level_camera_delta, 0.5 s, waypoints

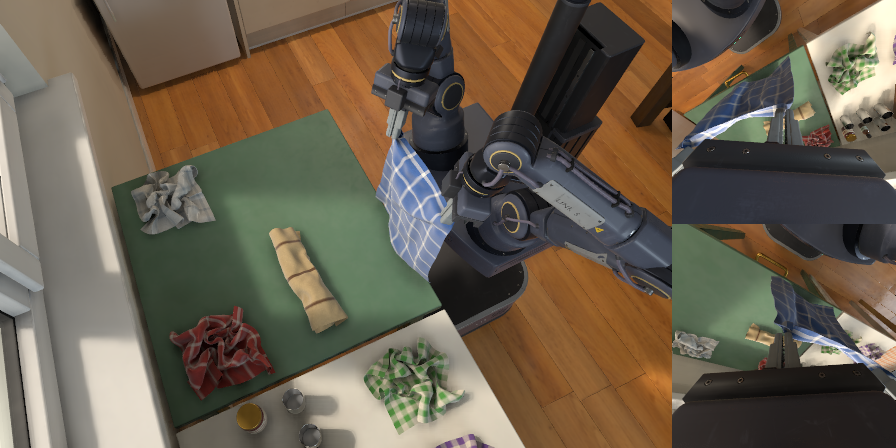R 94 755 619, -14 97 -21, 84 0 -55, 2. L 180 756 423, -22 97 3, -16 0 -99, 3. Base. Camera 1867, -3 88 48, 100 3 0

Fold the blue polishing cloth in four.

R510498491501500499498 L510497491500500498502
